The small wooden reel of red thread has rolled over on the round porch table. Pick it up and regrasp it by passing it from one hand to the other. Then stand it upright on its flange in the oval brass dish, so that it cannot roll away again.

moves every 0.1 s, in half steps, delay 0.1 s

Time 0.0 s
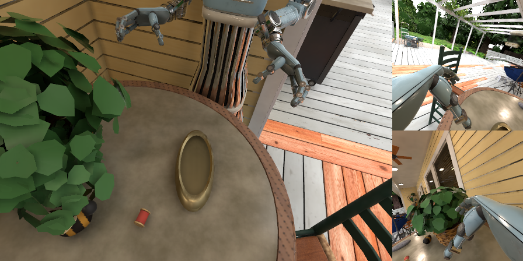C549 R466588431514551415409472468108t516523626i525655627m507655627r489656622l472656603e513556550 L573598384444558441426497567108t516477626i525345627m507345627r489344622l472344603e618572495

hold
Li499500500m500502500
Li497500500m499522502r500512503l500503502
Li494500500m498556491r499547501l502530515
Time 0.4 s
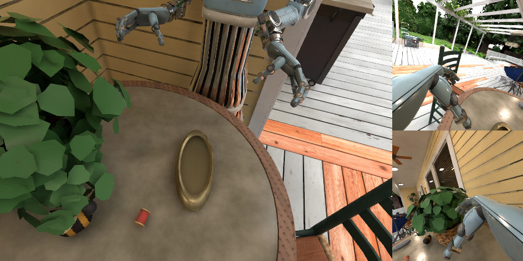C549 R466588431514551415409472468108t516523626i525655627m507655627r489656622l472656603e513556550 L573598384444558441426497567108t516477626i525345627m507345627r489344622l472344603e618572495

Li493500500m500571471r500578477l507571508
Lm502557455r502573450l509585472
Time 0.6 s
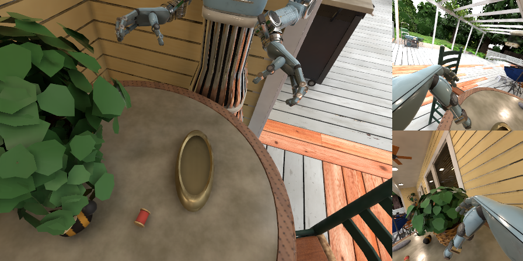C549 R466588431514551415409472468108t516523626i525655627m507655627r489656622l472656603e513556550 L573598384444558441426497567102t516477626i522345627m505373628r488364626l473354610e618572495

Lr502540454l504556448
Li499500500r501511478l502520459
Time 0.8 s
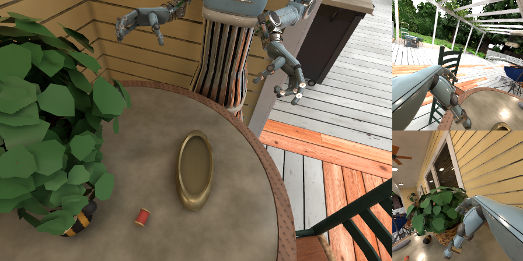C549 R465588431514551415409472468108t516523626i525655627m507655627r489656622l472656603e513556550 L573598384444558441426497567078t516478627i517345627m506421599r489425599l478419609e618572495

Lt500501500m500503495r501501496l500502480
Lt500501499m500501498r500501497l501501493
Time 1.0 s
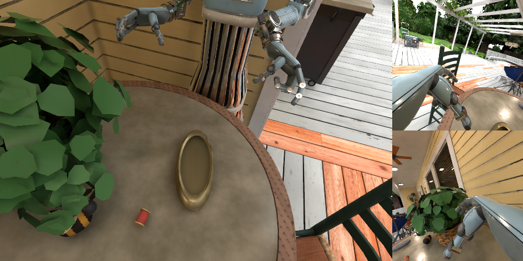C549 R465587431514551415409472468108t516523626i525655627m507655627r489656622l472656603e513556550 L573598384444558441426497567073t516477627i517345627m507430583r490436576l479438571e618572495

Lt500500499r500501497l501500496
Rr500490503l500498502 Lt500499500r500501497l501500498
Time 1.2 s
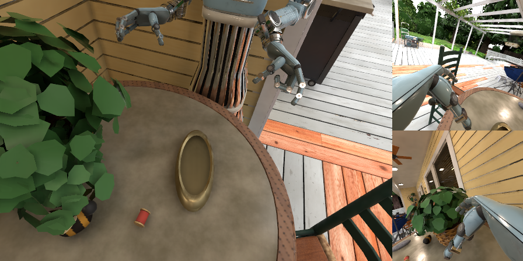C549 R465587431514551415409472468108t516523626i525655627m507655627r489656622l472656603e513556550 L573598384444558441426497567074t516478626i516345627m507431582r490436576l479439565e618572495

Rr499458502l502475514 Lr500500497
Ri501500500r500424481l506432510 Lr500500498
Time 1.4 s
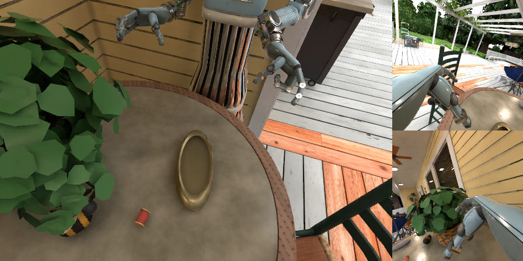C549 R465587431514551415409472468108t516523626i525655627m507655627r489653623l472655603e513556550 L573598384444558441426497567071t516476627i516345627m507431582r490437574l479439563e618572495

Rr501425454l509413476
Rr502456455l505439447
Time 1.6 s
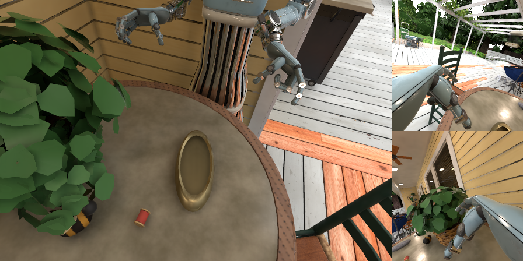C549 R465588431514551415409472468108t516523626i525655627m507655627r488608622l474622619e513556550 L573598384444558441426497567073t516477626i516345627m507431582r490437572l479439563e618572495

Rr501487475l502476455
Rr501497489l501497481
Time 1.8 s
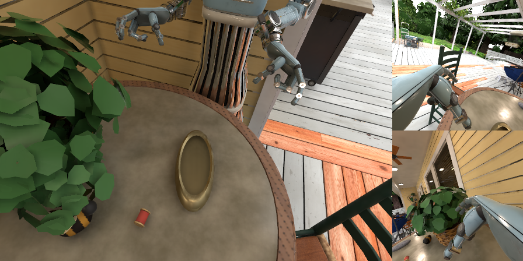C549 R466588431514551415409472468108t516522627i526655627m507655627r489566584l479563586e513556550 L573598384444558441426497567073t516477626i516345627m507431582r490437572l479439563e618572495

Rr501499494
Rt500504501i500494500m500494500r501499495l501500496 L498500498t500495500i500506500
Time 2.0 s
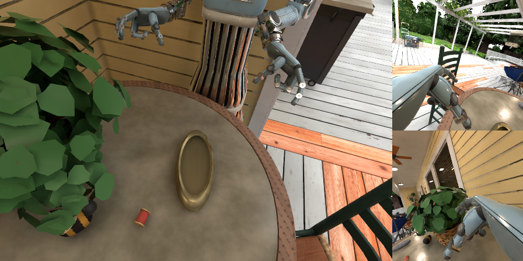C549 R465587431514551415409472468108t516523627i526655627m507655627r490564577l479560567e513556550 L573598384444558441426497567073t516477626i516345627m507431582r490437572l479439563e618572495

R504500494498492498500t500511500i500488500m500488500e468500506 L485498487504506496500t500491502i500512500
R507498486496484494500t500511500i500488500m500488500e437498512 L472496472510514493500t500490501i500512500
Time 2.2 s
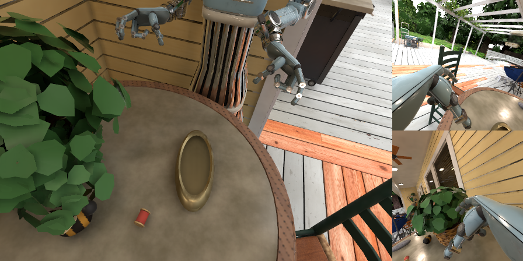C549 R466587431514551415409472468108t516524627i526653627m507654627r491563573l479560566e513556550 L573598384444558441426497567071t516476627i516346627m507431582r490437572l479439563e617572495

R509498478497478490500t500508499i500488500m500488500e429498508 L454494455515520489500t500491500i500512500
R511500475495474490500t500510501i500488500m500488500e432498504 L443492443517524487500t500488500i500511500
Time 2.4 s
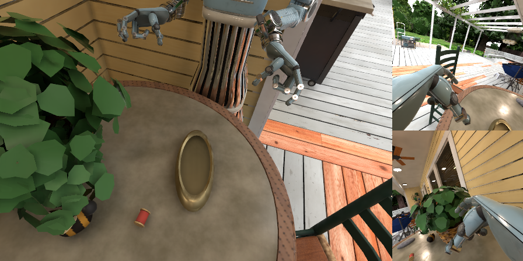C549 R467587429520550416411474463095t516533627i526644627m506644627r491563572l479560564e507556551 L570598382443562446430497571059t516469628i516356627m507431582r490437572l479439563e618574490

R511500475495472490500t500508501i500488500m500488500e430498498 L436488436519528485500t500491500i500505500
R509500475497472488500t500507499i500495500m500495500e426498494 L430486434519530485500i500504500
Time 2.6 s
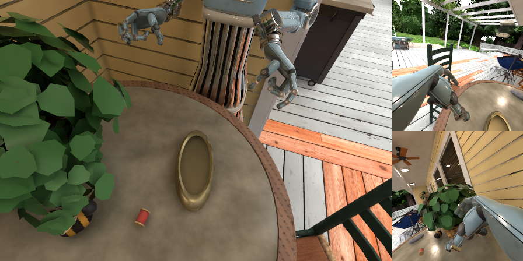C549 R468587426531547417414476455084t516536629i526636627m506637627r491563572l479560563e499556552 L563597376441568455436495577050t516464629i516363627m507431582r490437572l479439563e617578480

R510500473497472486500t500506499i500495500m500495500 L426486432515528487500t500495499
R512502471497472486500t500506500 L424484430513528487500t500496500e465506376
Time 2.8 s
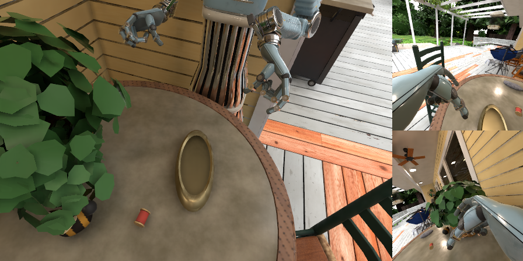C549 R470587424542544420418480446073t516541628i526630627m506631627r491563572l479560563e491556551 L555596369441574467445493583044t516459628i516365627m507431581r490437572l479439563e615581466

R514502471499472486500t500501500i500498500m500498500l501500499 L424484430511528487500t500498500i500505500m500500499r500500498l501500499e461496376
R514500469501474484500t500508500i499494500m500494499r499500497l501500497 L424484428511526487500t500498500i500501500m500501500r500500499l501500500e459488383
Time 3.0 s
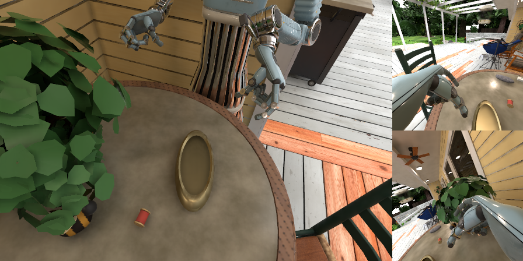C549 R472587421553540425424483438067t516544628i526628627m506628627r491563572l479560563e481555549 L547595361442578477454491588041t516457628i516367627m507431582r490437572l479439563e611582452

R518498467503474484500t500504500i500499500m500499500r499500500l501500500 L424486430509526488500i500499500e454480393
R520498465503474484500t500504500i500501500 L424486430505526490500e455472403
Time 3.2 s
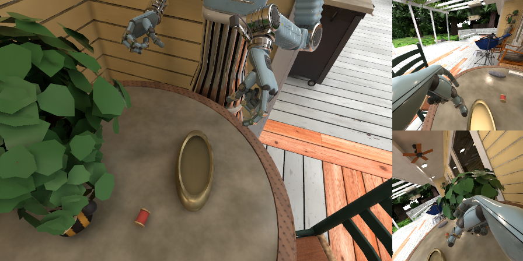C549 R474587417562537431430488430064t516546628i525626627m506627627r491563571l480560562e472555546 L538593354445582487463490592039t516456628i516370627m507431581r491437572l480439562e606581439

R522498463505474482500e446504459 L426486430503524490500e455466411
R526494459507476482500t500501500e492528465 L426488430501524490500e455462417
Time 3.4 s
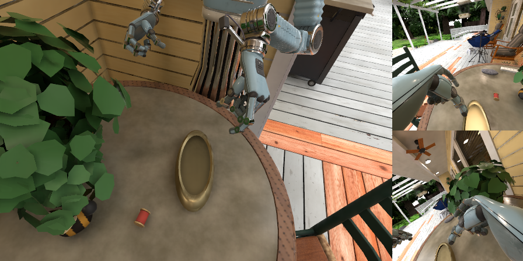C549 R477587414571533438437493423060t516550628i525626627m506626627r490563571l479560563e463554542 L530592346447585494472489595039t516455628i516368627m507431582r491437572l480439562e601578427

R530492458511478481500e532554466 L426490430498526492500
R535490456511478481500e532556458 L426492430496526494500
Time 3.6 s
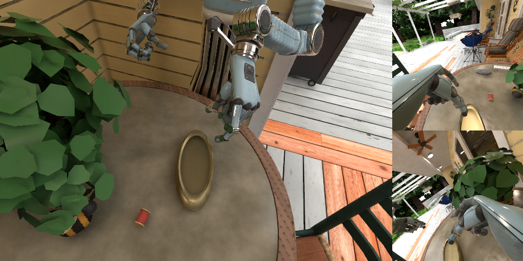C549 R480586409579530446444499417060t516550628i525627627m506627627r490563572l479560563e462557537 L521591339451587500481489598039t516455628i516368627m507431582r491437572l480439562e595573418

R535490456513480483500e513544449 L426494430494526494500
R537490454517482483500 L424498430492526494500
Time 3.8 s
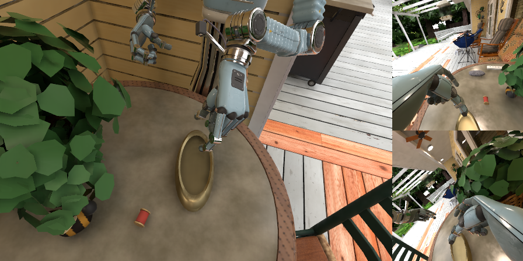C549 R484585405586525455452507413060t516550628i525627627m506627627r490563572l479560563e465563533 L513590331453588504491490599039t516455628i516367627m507431582r491437572l480439562e590568410

R539488452519484483500 L424504432488526497500
R541486452519484483500 L428508434484528499500
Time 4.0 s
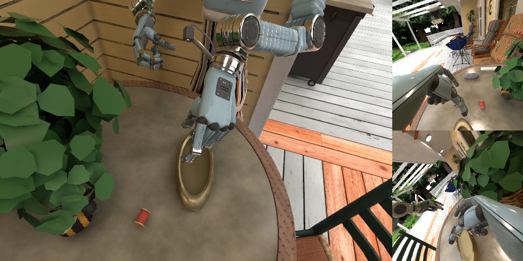C549 R489584400590522463459516410060t516550628i525627627m506627627r490563572l479560563e466567526 L504589323457590507501492600039t516455628i516367627m507431582r491437572l480439562e584562403

R541488454521486483500 L433516440480528499500
R536490458521488483500 L439520448478526501500
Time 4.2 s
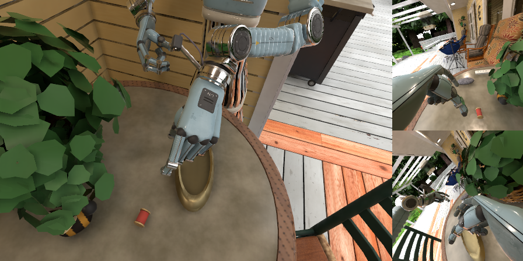C549 R494582395594518470466525409060t516550628i525627627m506627627r490563572l479560563e464571518 L496590316458591507512497599039t516455628i516367627m507431582r491437572l480439562e578557399

R528492468519490487500 L454522463480522503500
R519494477515492491500 L469518476484516505500
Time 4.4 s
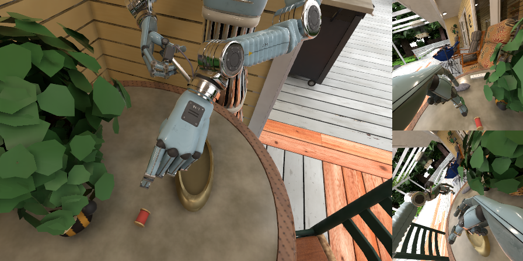C549 R498581390596514476473535410060t516550628i525627627m506627627r490563572l479560563e463573511 L489592310459591505523505597039t516455628i516367627m507431582r491437572l480439562e572552396

R511496489 L487512489
hold
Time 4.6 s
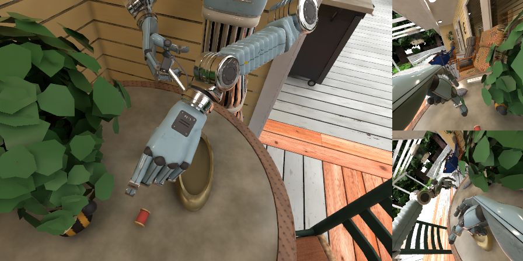C549 R500580388597512480477542412060t516550628i525627627m506627627r490563572l479560563e461574505 L485594306458591502529511595039t516455628i516367627m507431582r491437572l480439562e569549395

L502504502498500500500
R500500502500500500500
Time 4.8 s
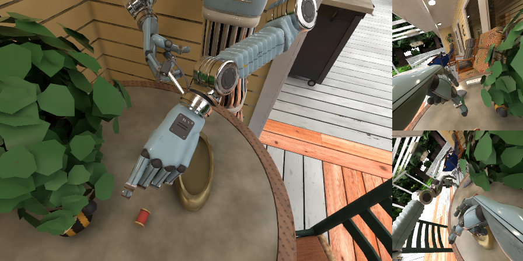C549 R500580387597511480477542412060t516550628i525627627m506627627r490563572l479560563e461574504 L485594306458591502529512595039t516455628i516367627m507431582r491437572l480439562e568548395

hold
hold
